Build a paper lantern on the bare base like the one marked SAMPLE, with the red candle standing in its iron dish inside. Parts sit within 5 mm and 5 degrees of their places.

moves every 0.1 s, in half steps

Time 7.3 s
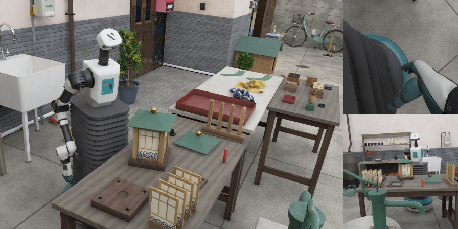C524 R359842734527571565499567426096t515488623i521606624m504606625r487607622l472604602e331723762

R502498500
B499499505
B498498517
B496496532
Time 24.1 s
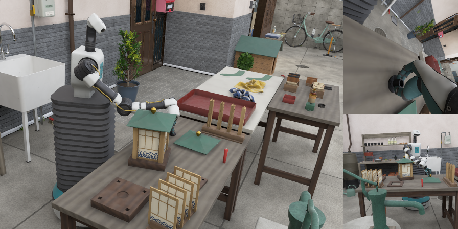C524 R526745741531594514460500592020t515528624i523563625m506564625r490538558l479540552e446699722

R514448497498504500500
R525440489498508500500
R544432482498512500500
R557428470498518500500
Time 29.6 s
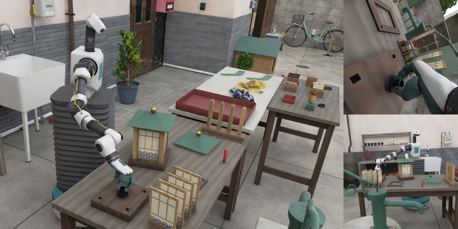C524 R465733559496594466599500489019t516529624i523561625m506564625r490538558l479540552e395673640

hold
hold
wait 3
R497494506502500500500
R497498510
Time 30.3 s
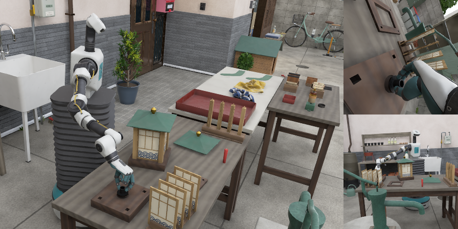C524 R465733559496594467599500489019t516529624i523561625m506564625r490538558l479540552e395673640

R495502513502500500500
R495504511
R497502506
R499504506
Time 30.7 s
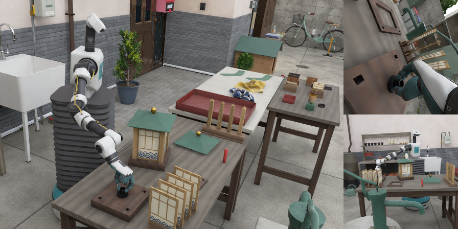C524 R465735560496594467599500489019t516529624i523561625m506564625r490538558l479540552e395674640

R498504504
R496504504
R497504506
R497500506
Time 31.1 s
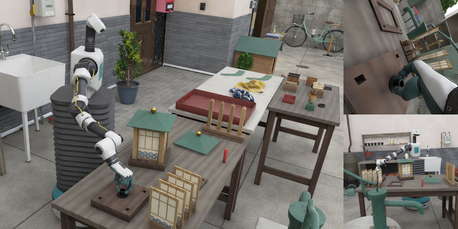C524 R465737560496594467599500489019t516529624i523561624m506564625r490538558l479540552e396675641

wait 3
Rt501516495i499493498m500491497
Rt500507498i500497499m500496498
Rt500499500i500501500m500501500
Rt500497500i500503500m500503500
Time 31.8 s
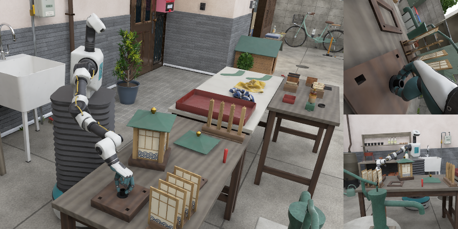C524 R465737560496594467599500489022t515527624i523562625m506565625r490538558l479540552e396676641

Rt500496500i500505500m500505500
Rt500492500i500511500m500509500r500501503l500500502
Rr500500503l500500504
Rt500496500r500500503l500499505
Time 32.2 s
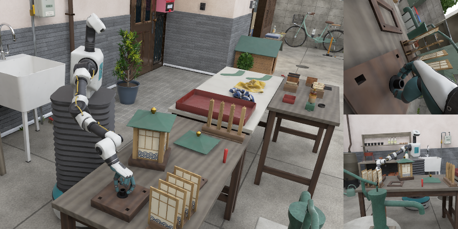C524 R465737560496594467599500489039t515520624i523573625m506574625r490538561l478540555e396676641

Ri500502500r500501504l500499502
Rl500500502
Ri500501501r500501503l500500502
hold
Rr500501501
Rl501500501
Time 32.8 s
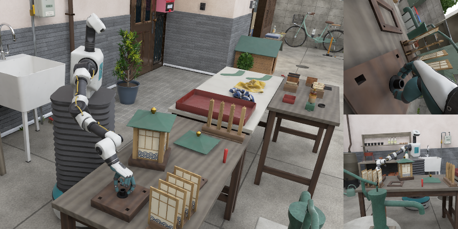C524 R465737560496594467599500489041t515519624i523575626m506575625r491540565l478539558e396676641

R496490504t500498501i500502500m500502501
R496476504
R501460506t500498500m500502500
R509444505500502498500
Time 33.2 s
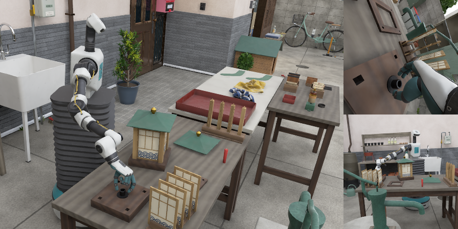C524 R465734560496594467599500489044t515517625i523576626m506577626r491540566l479539559e395674640

R523434508
R545426510500502498500
R566420516500502498500
R580412520500502496500
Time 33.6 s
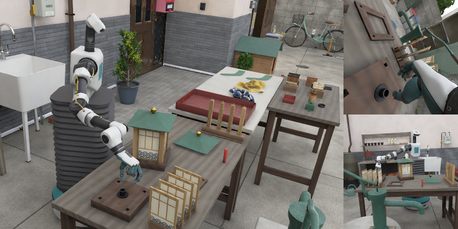C524 R474720561497595468599499487045t515517624i523577626m506577625r491540566l479539559e400672640

R587404526499504494500
R590400531499504494500
R588396536499506494500
R582398536499506494500
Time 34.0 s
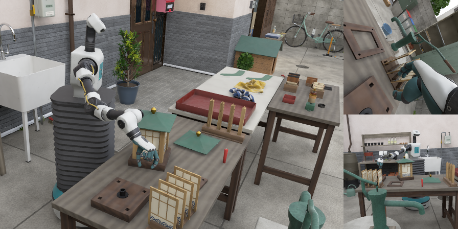C524 R493701566500595468599495485045t515517624i523577626m506577625r491540566l479539559e419669645

R576400539499506494500
R566410538500504496500
R552422533500504496500
R541434530
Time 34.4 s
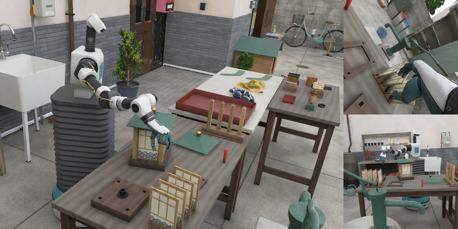C524 R507683573502595468598492481045t515517624i523577626m506577625r491540566l479539559e435659652

R531448525500504498500
R520462520500502498500
R512474515500502498500
R503486510
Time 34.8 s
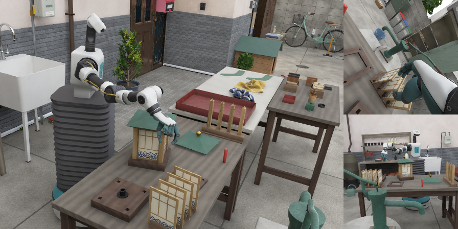C524 R513676577502595468597491479045t515517624i523577626m506577625r491540566l479539559e441652656

hold
hold
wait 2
R494496503
R494498503
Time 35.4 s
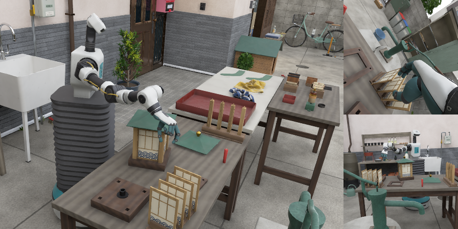C524 R513675577502595468597491479045t515517624i523577626m506577625r491540566l479539559e441652656

hold
hold
hold
B501501501
B506504505
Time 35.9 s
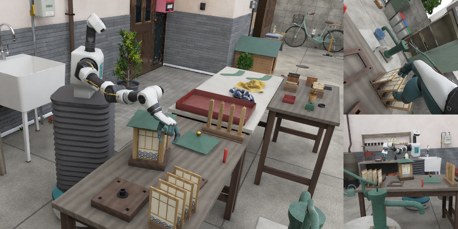C524 R513676577502595468597491479045t515517624i523577626m506577625r491540566l479539559e441652656

B514508510
B523513515
B530518521
B536521525
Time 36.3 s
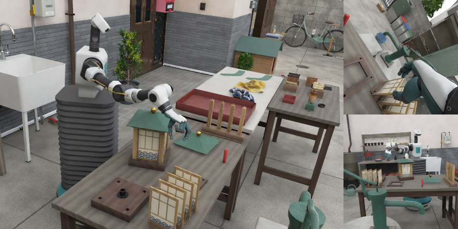C524 R530675587504595468598491484045t515517624i523577626m506577625r491540566l479539559e455652664

B540524528
B542525529
B542526531
B542526530
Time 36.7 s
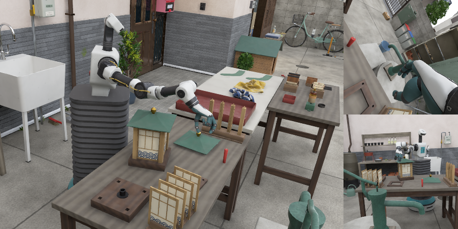C524 R564676612506595469599491492045t515517624i523577626m506577625r491540566l479539559e481652681

B540524528
B535521525
B529518522
B522514516
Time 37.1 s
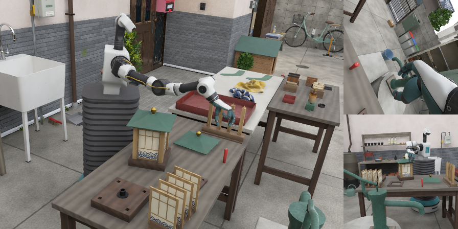C524 R591676636508595469600491500045t515517624i523577626m506577625r491540566l479539559e503652698

B515509510
B506503504
hold
hold
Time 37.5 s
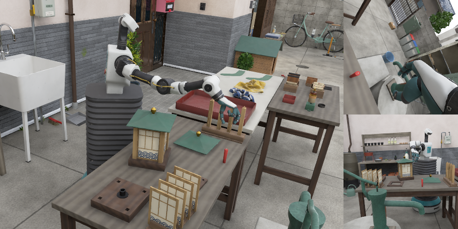C524 R596676641509595469600491502045t515517624i523577626m506577625r491540566l479539559e508652702

hold
hold
hold
hold
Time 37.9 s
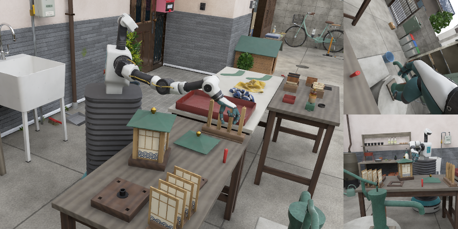C524 R596676641509595469600491502045t515517624i523577626m506577625r491540566l479539559e508652702

hold
hold
R499508510
R506522518498502500500
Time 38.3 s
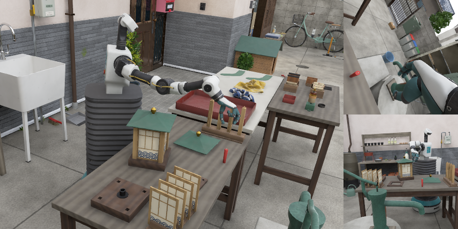C524 R596676642509595469600491502045t515517624i523577626m506577625r491540566l479539559e508653702

R513540527498504500500
R515552531498506500500
R516568539498506500500
R518578544500506498500
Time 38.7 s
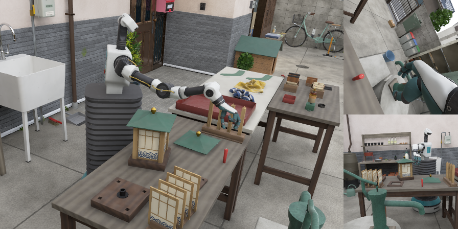C524 R600687647508594468600491498045t515517624i523577626m506577625r491540566l479539559e508661705

R519592552500506498500
R520598556500508498500
R513594555498508496500
R507582546499506492500
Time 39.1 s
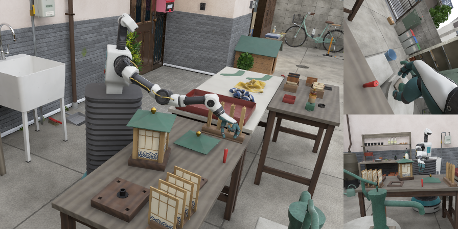C524 R605707658508594467599490493045t515517624i523577626m506577625r491540566l479539559e507674711

R495568529505504487500
R487554513507500485500
R486540503505498487500
R492528503
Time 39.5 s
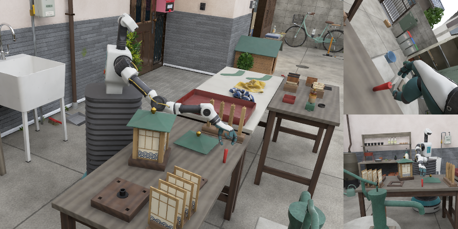C524 R604720661515594470598481492045t515517624i523577626m506577625r491540566l479539559e500685710

R496512502
hold
hold
hold
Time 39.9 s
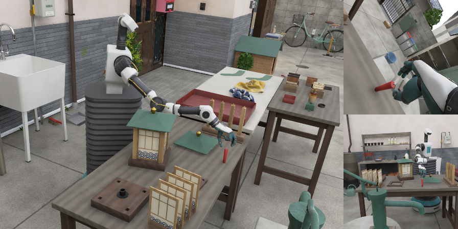C524 R604722661516594470598481492045t515517624i523577626m506577625r491540566l479539559e500686710

hold
hold
R498494502
hold
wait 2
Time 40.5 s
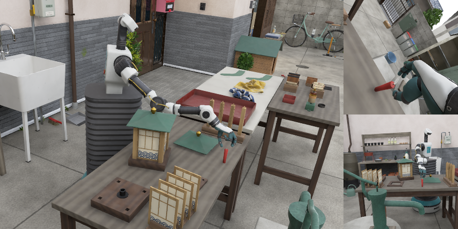C524 R604722661516594470598481492045t515517624i523577626m506577625r491540566l479539559e500685710

R498514502t500505500i500494500m500495500
R498534502
R498544502500502500500t500505500i500494500m500495500
R496538502500502500500t500504500i500494500m500495500
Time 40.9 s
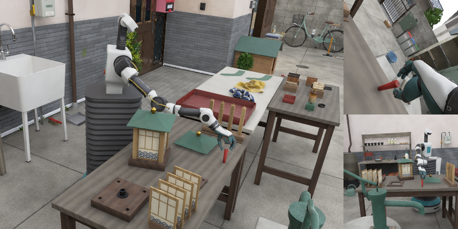C524 R604729661516594470598481492035t515521624i523571626m506572625r491540566l479539559e501685712

R496528502t500504500i500494500m500495500
R496518502i500494500m500495500
R496506502t500504500i500494500m500495500
Rt500504500i500494500m500495500
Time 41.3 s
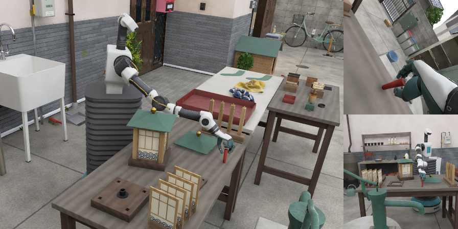C524 R604734661516594471598481491025t515525624i523564626m506566625r491540566l479539559e502685713

Rt500504500i500494500m500495500
Rt499504500i500494500m500495500
Rt499500500i500498499m500495500
R496496502m500495500
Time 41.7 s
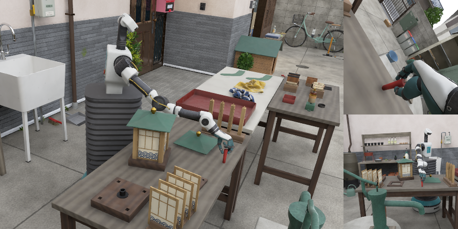C524 R604734661516594470598481491017t515527625i524559626m506561626r491540566l479539559e502685713

Rt501505499i500496499m500499499
Rt501511498i499495499m500499499r499500498l500500499
Ri499494499r500500497l500500497
Rm500497499
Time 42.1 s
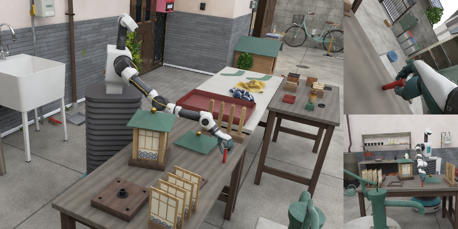C524 R604734661516594470598481491016t515529625i524558626m506561626r490540564l479539558e502685713

Ri499493498m500496498r500500497
Rt502509498r500500497l501501498
Rt502510498l501501498
Rr500498499
Rr500498499l500500499
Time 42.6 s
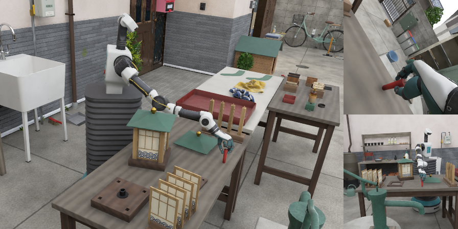C524 R604734661515594471598481491015t515529625i524557626m506560625r491539560l479540554e502685713

hold
Rr500499498
hold
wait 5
R496480502
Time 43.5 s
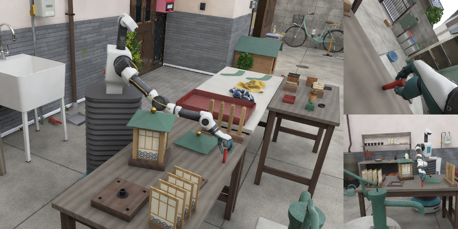C524 R604734661515594471598481491015t515528625i524557626m506560625r491538559l479540554e502685713

R498464500
R503444492500504500500
R508432483500508500500
R509414471500510500500
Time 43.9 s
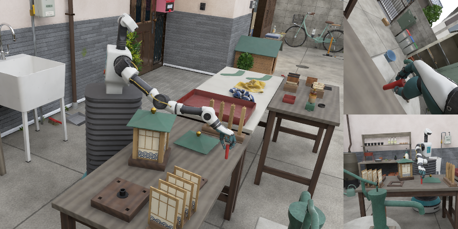C524 R606723658514594470597481488015t515528625i524557626m506560625r491538559l479540554e504681712

R504404461500512500500
R491388449500512500500
R478380440500510500500
R468372437500510500500
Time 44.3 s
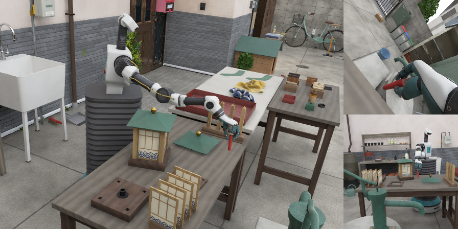C524 R604700647512594469596481480015t515528625i524557626m506560625r491538559l479540554e508669709

R462374439500510500500
R458376444498510500500
R457380448498510500500
R457392456500508500500
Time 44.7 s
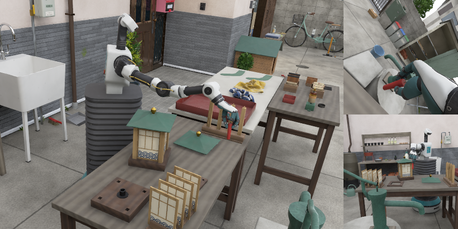C524 R597676635510594468595481473015t515528625i524557626m506560625r491538559l479540554e508656703

R458404462500506500500
R463422471500504500500
R466436477500504500500
R473452487
